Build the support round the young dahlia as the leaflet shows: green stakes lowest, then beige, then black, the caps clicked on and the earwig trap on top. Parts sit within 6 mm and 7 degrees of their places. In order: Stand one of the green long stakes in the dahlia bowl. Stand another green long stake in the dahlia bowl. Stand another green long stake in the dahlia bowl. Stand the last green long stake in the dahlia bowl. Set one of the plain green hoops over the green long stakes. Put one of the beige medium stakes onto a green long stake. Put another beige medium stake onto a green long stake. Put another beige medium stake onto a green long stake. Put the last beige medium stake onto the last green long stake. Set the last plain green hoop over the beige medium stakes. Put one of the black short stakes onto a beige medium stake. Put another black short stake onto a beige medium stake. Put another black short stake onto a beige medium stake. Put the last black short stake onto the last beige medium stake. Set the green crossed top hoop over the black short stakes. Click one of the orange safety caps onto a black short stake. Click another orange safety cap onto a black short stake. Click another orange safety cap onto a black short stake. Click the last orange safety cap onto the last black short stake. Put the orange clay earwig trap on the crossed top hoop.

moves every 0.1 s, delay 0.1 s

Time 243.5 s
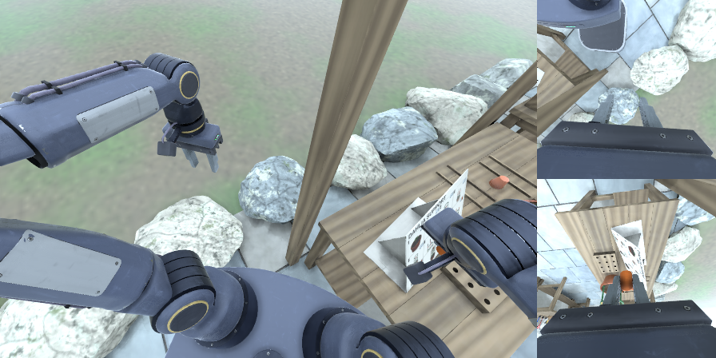C555 R588607286544587524453500588021e582547200 L460608339500600500404500528045e421536275

B453457518
B452455518
R500500500 B450453519
B449452519
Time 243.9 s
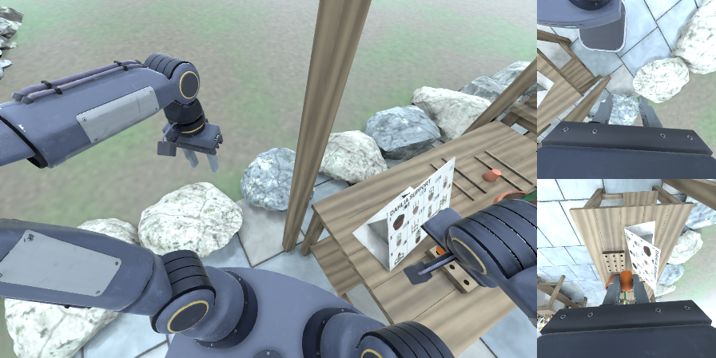C555 R589607286544587524453500588021e582547200 L460608339500600500404500528045e422536276

B449452520
B448451520
B447450520
B446449520
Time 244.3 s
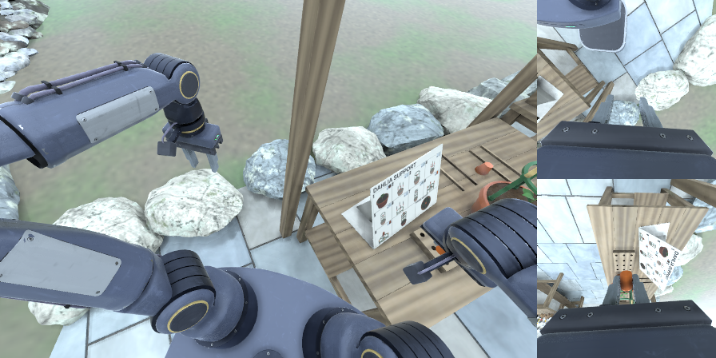C555 R588607286544587524453500588021e582547201 L460608339500600500404500528045e421536276

B446449521
B446450520
B447451520
B449452520
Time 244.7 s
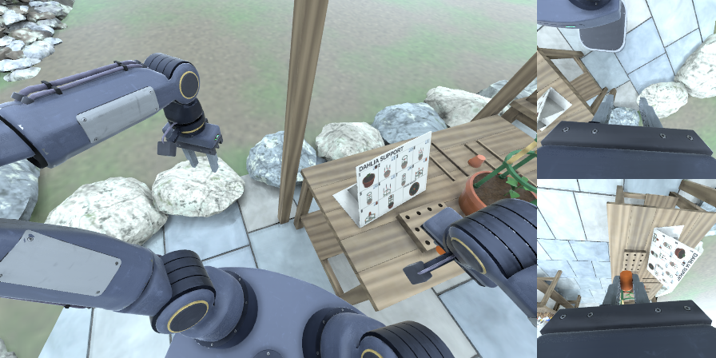C555 R588607286544587524453500588021e584547198 L460608339500600500404500528045e423536272

B450453519
B451454518
B452455518
B454457517
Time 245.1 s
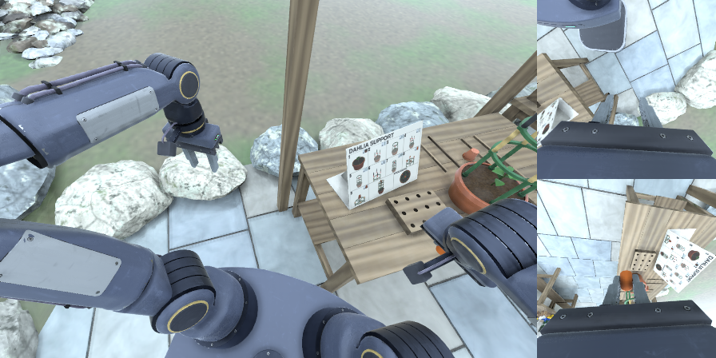C555 R588607286544587524453500588021e582547201 L460608339500600500404500528045e421536276

B457459517
B457460516
B459463515
B464467514
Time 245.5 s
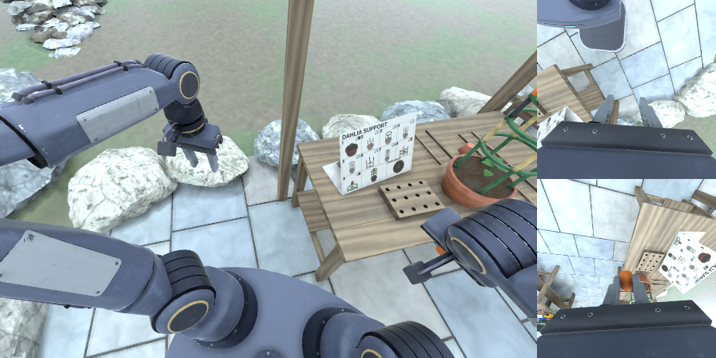C555 R588607286544587524453500588021e584547198 L460608339500600500404500528045e423536272

B466468514
B469471512
B472474510
B474477509
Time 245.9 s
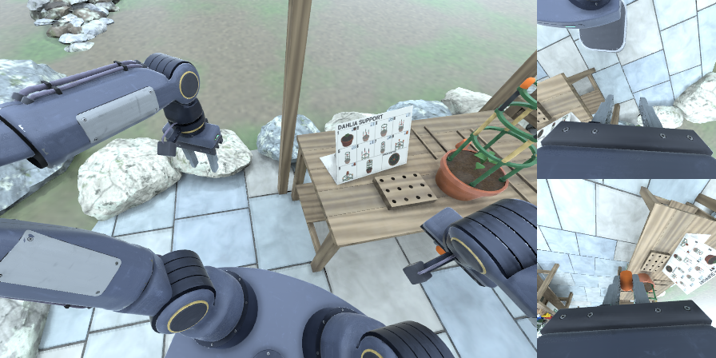C555 R588607286544587524453500588021e583547200 L460608339500600500404500528045e422536274

B478480508
B482483507
B486487505
B489490504
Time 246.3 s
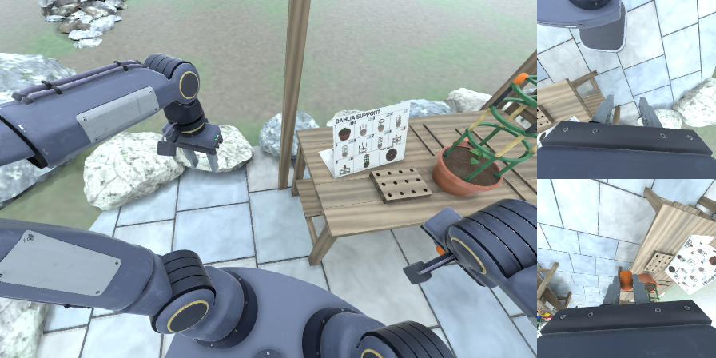C555 R588607286544587524453500588021e583547199 L460608339500600500404500528045e422536273

B493494503
B497497502
B500498501
B502495501
